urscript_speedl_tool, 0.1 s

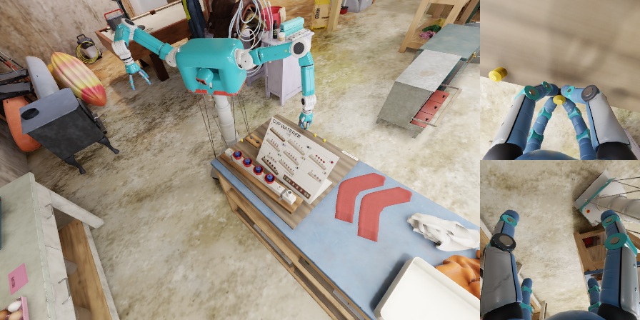R -738 613 1202, 1 100 -2, 94 -1 -34, 126, tips 0 -73 123, 72 0 123, 0 72 123, -72 0 123. L 309 986 1025, 0 100 -1, -98 -1 -19, 12, tips 0 11 123, 12 0 123, 0 -14 123, -13 0 123. Base. Camera 1849, -11 78 62, 99 14 0

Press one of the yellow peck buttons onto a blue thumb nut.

speedl(in_tool([0.000, 0.000, 0.000, 0.00, 0.00, 0.00]), a=5) # right
rq_move(0) # right
set_thumb([0.000, 0.000, 0.000]) # right
set_index([0.000, 0.000, 0.000]) # right
set_middle([0.000, 0.000, 0.000]) # right
set_ring([0.000, 0.000, 0.000]) # right
speedl(in_tool([-0.023, 0.154, -0.089, 0.00, 0.00, 0.00]), a=5) # left
rq_move(255) # left
set_thumb([0.000, 0.000, 0.000]) # left
set_index([0.000, 0.000, 0.000]) # left
set_middle([0.000, 0.000, 0.000]) # left
set_ring([0.000, 0.000, 0.000]) # left
set_base([0.000, 0.000, 0.00])
